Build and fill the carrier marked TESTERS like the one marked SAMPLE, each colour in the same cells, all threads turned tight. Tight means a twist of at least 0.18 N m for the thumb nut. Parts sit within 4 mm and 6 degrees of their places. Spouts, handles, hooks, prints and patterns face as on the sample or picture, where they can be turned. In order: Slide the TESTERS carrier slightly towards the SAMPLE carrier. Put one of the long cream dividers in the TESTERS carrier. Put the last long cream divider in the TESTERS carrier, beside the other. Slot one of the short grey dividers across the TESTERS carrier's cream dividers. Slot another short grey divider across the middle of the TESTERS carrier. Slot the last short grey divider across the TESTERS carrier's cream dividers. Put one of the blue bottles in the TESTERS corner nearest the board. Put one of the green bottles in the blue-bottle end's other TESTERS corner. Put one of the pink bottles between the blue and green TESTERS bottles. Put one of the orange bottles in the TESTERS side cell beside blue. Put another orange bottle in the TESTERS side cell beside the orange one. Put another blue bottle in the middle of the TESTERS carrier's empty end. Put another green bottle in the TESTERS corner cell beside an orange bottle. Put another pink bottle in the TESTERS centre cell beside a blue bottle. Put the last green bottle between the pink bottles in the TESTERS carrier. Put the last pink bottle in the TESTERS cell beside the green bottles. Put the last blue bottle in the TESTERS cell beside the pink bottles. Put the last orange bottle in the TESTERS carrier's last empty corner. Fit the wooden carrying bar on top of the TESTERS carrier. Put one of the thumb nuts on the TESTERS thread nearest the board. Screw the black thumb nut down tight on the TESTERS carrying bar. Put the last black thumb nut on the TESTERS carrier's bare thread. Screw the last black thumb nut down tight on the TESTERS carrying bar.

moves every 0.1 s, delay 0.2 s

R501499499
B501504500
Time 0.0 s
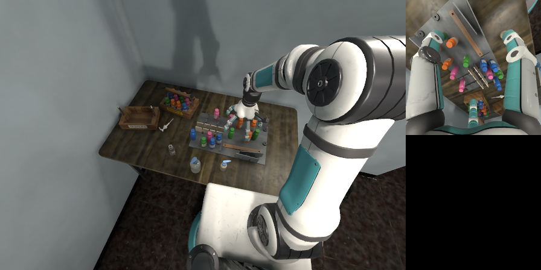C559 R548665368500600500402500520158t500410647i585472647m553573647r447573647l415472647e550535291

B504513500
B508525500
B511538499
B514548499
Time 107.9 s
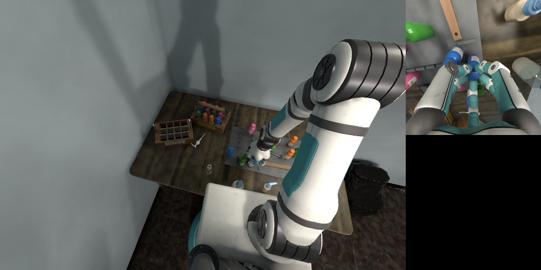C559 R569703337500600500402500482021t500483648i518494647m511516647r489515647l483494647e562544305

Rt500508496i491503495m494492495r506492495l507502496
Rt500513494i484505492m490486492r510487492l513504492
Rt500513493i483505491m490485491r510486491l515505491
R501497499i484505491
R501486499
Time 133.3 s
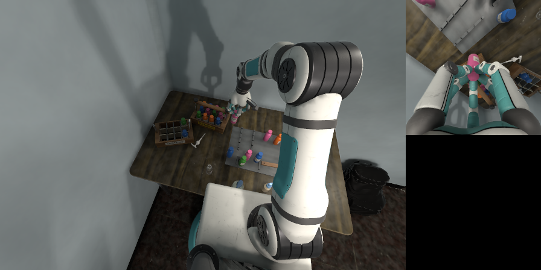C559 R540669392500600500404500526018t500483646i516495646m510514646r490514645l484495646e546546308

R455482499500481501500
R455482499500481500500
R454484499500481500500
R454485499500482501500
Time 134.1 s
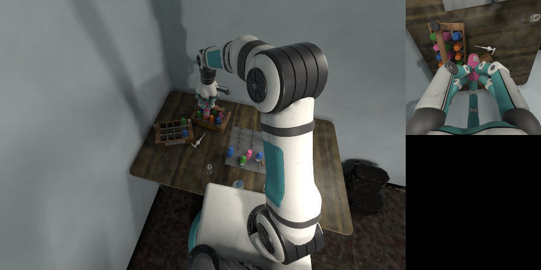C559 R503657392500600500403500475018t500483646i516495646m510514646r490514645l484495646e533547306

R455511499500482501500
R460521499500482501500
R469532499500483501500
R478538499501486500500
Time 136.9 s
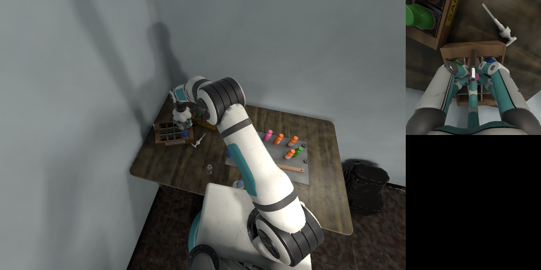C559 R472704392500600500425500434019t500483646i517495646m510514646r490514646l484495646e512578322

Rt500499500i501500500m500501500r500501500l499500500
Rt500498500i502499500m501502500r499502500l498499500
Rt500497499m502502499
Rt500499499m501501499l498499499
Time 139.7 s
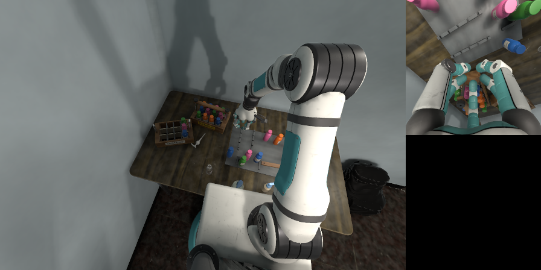C559 R557687381499600500401499513028t500478646i521493646m513518647r487518646l479493646e554549312

R554502492500516500500
R554502492500517499500
R554502492500517499500
R554502492500516500500
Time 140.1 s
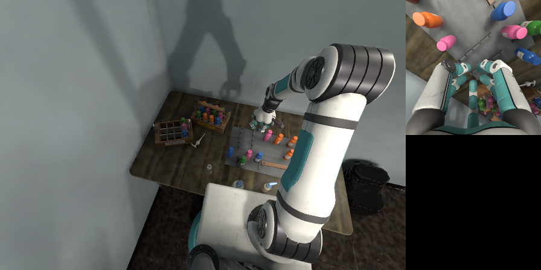C559 R583688378499600500408499539028t500478646i521493646m513518647r487518646l479493646e568550311

R553503492500513500500
R549505493500511499500
R537512495500507499500
R523517496
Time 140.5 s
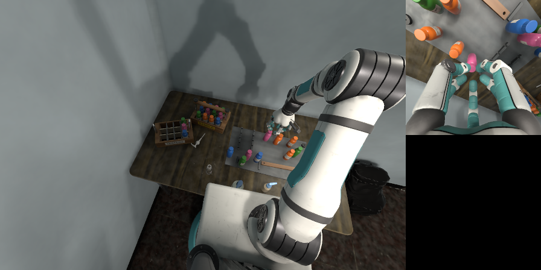C559 R606690375499600500419499558028t500478646i521493646m513518647r487518646l479493646e578554310

R510513498500501500500
R503504499
hold
hold
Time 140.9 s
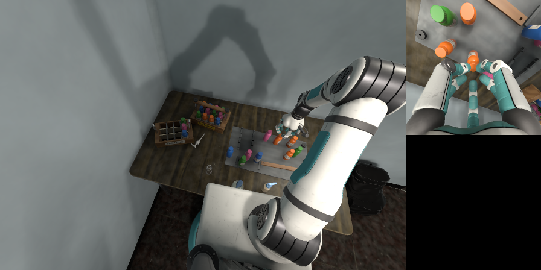C559 R614695373499600500422500562028t500478646i521493646m513518647r487518646l479493646e582557312

hold
R499508499
R499517499
R499520499
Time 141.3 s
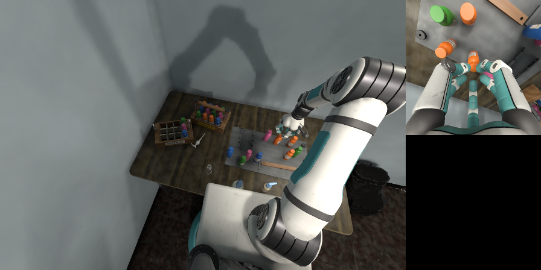C559 R614695374500600500422500563028t500478646i521493646m513518647r487518646l479493646e583558313

R500516499
R500509499
hold
hold
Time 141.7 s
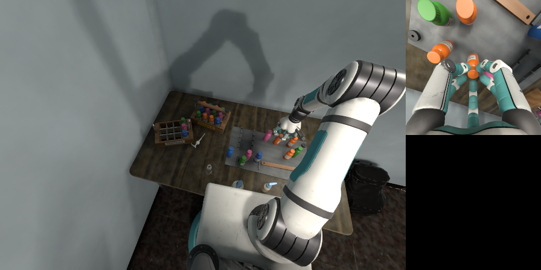C559 R614703373499600500422500562028t500478646i521493646m513518647r487518646l479493646e584562316

hold
Rt500503500i497501500m498497500r502498500l502501500
Rt500504500i496501500m497496500r503496500l504502500
Rt500504500m497496500
Rt500504500i496501500m497495500r503496500l504501500
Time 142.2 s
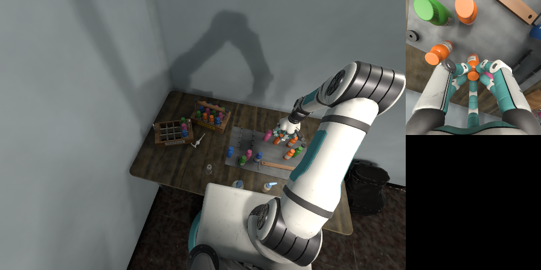C559 R614703373500600500422500563024t500480646i519494646m511516647r488516647l480493646e584562316

Rt500499500i496501500m500499500r501500500l504501500
Rt500502499i497501499m498496498r503497498l503501499
Rt500507496i491503494m493491493r507491494l509503494
Rt500512493i485505490m489485489r510486490l515505490
R500493499t500513493i483506489m489485489r511485489l517506489
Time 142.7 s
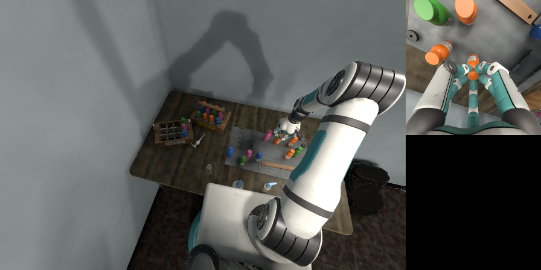C559 R614703373499600500422500563020t500482646i517494647m510514647r490514647l483494647e584562316

R500481499
R499466499500500499500l516505491
R498453499
R491447500500502500500
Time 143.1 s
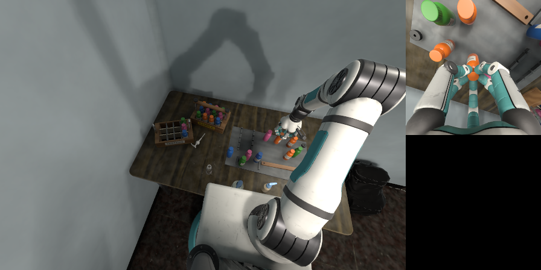C559 R614698373500600500422500563018t500483646i516495646m510513646r490514646l484495646e583560314

R480450499500505500500
R467459500500508500500
R456469501500511500500
R450479501500512501500
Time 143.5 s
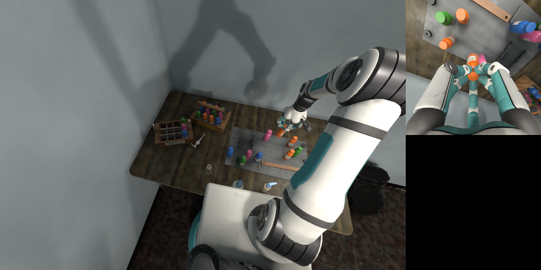C559 R606676374501600500426500568018t500483646i516495646m510513646r490514646l484495646e574546303

R447487501500513501500
R445493501500513501500
R445497501500513500500
R445499502500513500500
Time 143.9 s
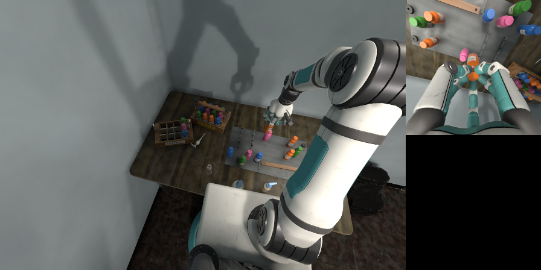C559 R583670375501600500440500580018t500483646i516495646m510513646r490514646l484495646e564541299

R445501501500513501500
R445500501500513501500
R446500501500513501500
R446500501500513501500
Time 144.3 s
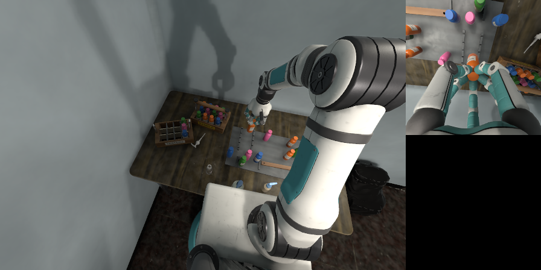C559 R560670376501600500457500590018t500483646i516495646m510513646r490514646l484495646e554540299

R445501501500513501500
R445500501500513501500
R446500501500513501500
R446500500501513501500
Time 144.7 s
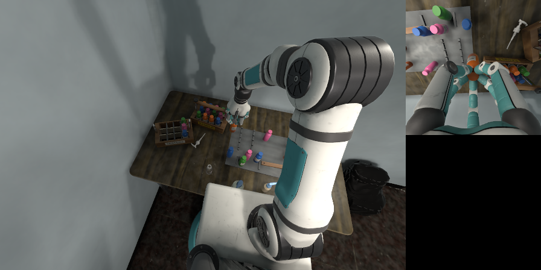C559 R536670377501600500475500597018t500483646i516495646m510513646r490513646l484495646e545541300

R445500501501513501500
R445501501500513501500
R446501501500513501500
R446500501500513500500
